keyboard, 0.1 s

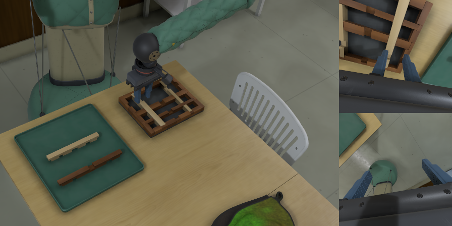R -505 806 968, 0 100 0, -97 0 -22, 110. L 33 1044 1040, 0 100 0, -74 0 -68, 33. Camera 1120, 9 73 68, 99 -12 0

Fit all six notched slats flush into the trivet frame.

R> s1 L> a10 f1 s20 q7
